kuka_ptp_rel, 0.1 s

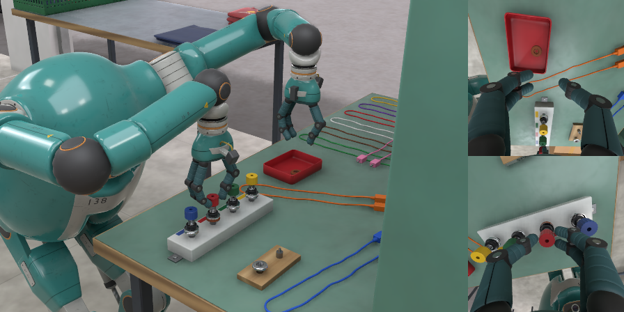R joints 124 37 -64 101 99 -101 -165, 437 32 97, 0 1 -100, -22 -98 -1, 26, tips 0 -21 145, 12 21 146, -12 21 146. L joints 151 104 -105 118 -70 94 43, 427 349 126, 0 0 -100, 100 2 0, 40, tips 0 29 145, 12 -28 146, -12 -28 146. Torso joints 324. Base. Camera 1192 -771 704, -60 68 -42, 75 66 0

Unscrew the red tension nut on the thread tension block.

R: PTP_REL {A1 0.21, A2 0.09, A3 -0.20, A4 0.00, A5 0.15, A6 0.14, A7 8.45}
R: GRIP(28.1)
L: GRIP(39.9)
